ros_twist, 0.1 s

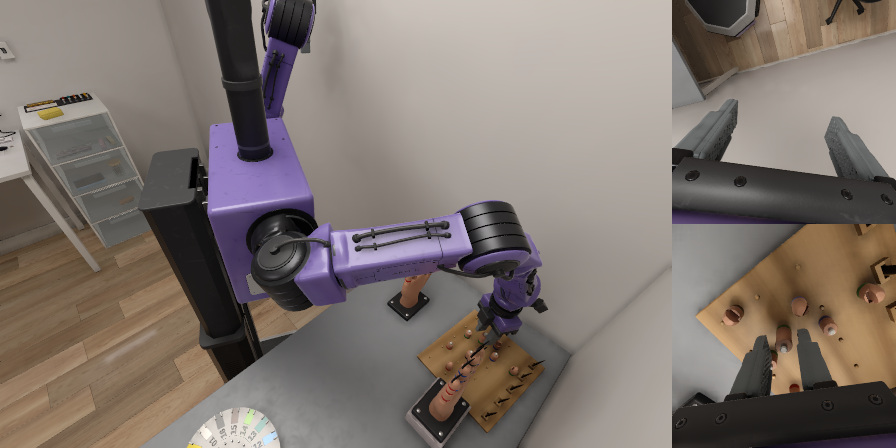R 557 -270 50, 0 0 -100, -9 -100 0, 30. L 250 500 598, 0 0 -100, 0 100 0, 94. Base. Camera 45 -566 816, 22 72 -66, 96 -28 1

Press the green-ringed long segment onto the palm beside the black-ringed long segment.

right_twist: {linear: {x: -0.001, y: 0.002, z: -0.027}, angular: {x: 0.00, y: 0.00, z: 0.00}}
right_gripper: {position: 0.030}
left_twist: {linear: {x: 0.000, y: 0.000, z: 0.000}, angular: {x: 0.00, y: 0.00, z: 0.00}}
left_gripper: {position: 0.094}
cmd_vel: {linear: {x: 0.000, y: 0.000}, angular: {z: 0.00}}
